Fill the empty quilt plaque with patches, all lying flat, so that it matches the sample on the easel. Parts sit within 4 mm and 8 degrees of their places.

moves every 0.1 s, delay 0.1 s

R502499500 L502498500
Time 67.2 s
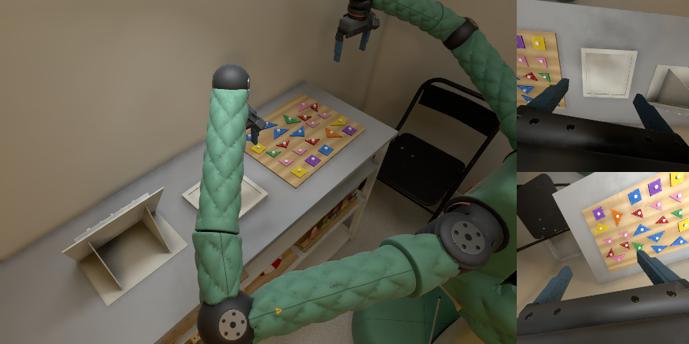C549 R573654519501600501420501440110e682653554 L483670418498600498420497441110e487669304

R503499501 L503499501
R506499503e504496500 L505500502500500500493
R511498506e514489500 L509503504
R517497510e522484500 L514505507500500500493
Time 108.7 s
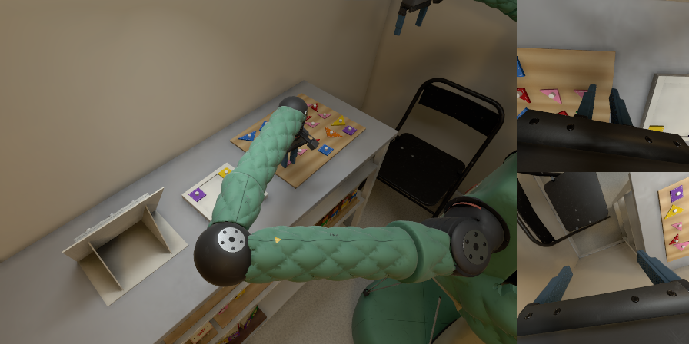C549 R634653563502600500420502440110e752640546 L524713448498600497418497443024e485646326

L540499534e500479557
L539499534e503481557
L539498534e505483557
L540498535501499499503e508484559
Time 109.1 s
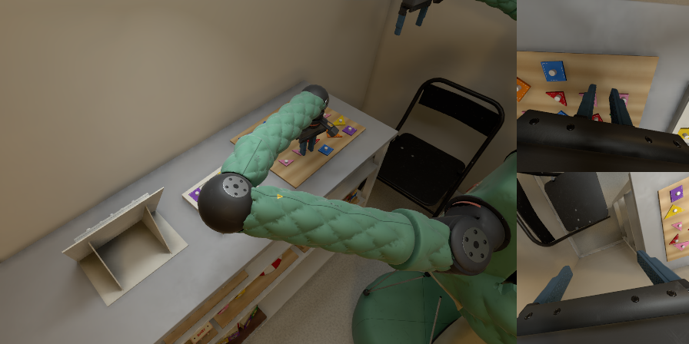C549 R634654563502600500420502440110e753639546 L540713463497600497418496443024e486636348

L539497534e510485557
L539498534500499500500e512487558
L538498534500499500496e514490558
L539499534e516492557
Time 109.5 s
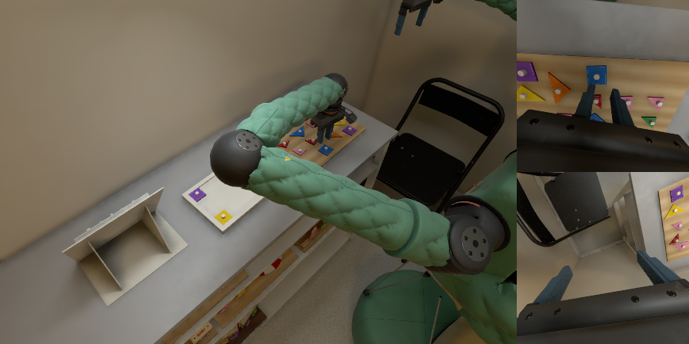C549 R634654564501600500420501440110e753640546 L559713479498600497419496441026e492627377

L537499532e517494553
L533499529e516496547
L531498527e516497544
L527499523e515499538
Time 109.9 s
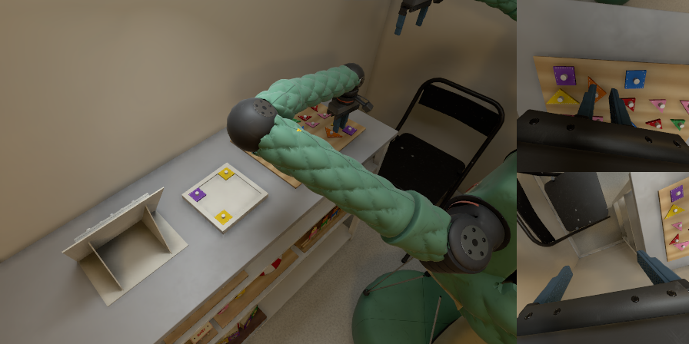C549 R634653564501600500420501440110e753640546 L571713491498600497419496441023e497624392

L523499520
L520499517501499500504
L517500514
L512504510
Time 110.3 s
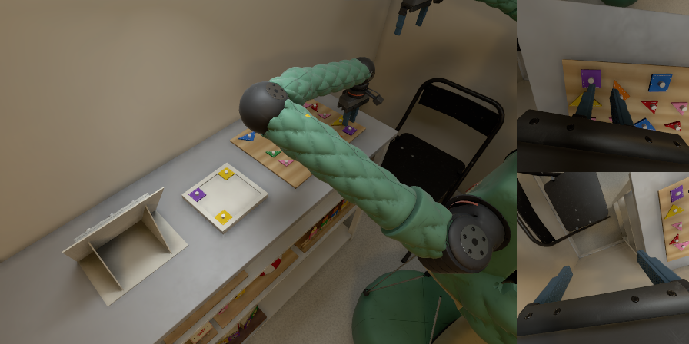C549 R634654564501600500420501440110e752639546 L581713500498600497420497440027e503622405

L509509507500500500497
L506513504e504508516
L503515502e502509512
L501513500e500510509
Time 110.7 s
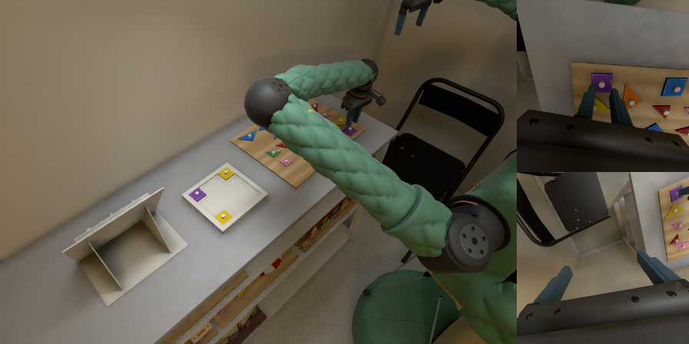C549 R634654564501600500420501440110e752639546 L584718503498600497420496440024e506624412

L500511499e499510508
L500509499e499509507
L500509499e499509507
L500508499e499509507
